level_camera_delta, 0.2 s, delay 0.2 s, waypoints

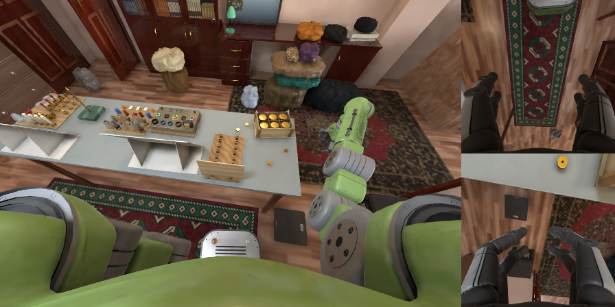R 503 676 462, 0 100 0, -4 0 100, 34, tips 18 -25 147, 18 25 146, -18 25 146, -18 -25 147. L -569 663 62, 0 100 0, -12 0 -99, 126, tips 18 74 147, 18 -74 147, -18 -74 147, -18 74 147. Base. Camera 823, 0 85 52, 100 0 0

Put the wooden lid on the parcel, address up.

R361480470500500500485t500505500i500494500m500494500r500508500 L500500500500501500500m500500500r500500500 B500500500
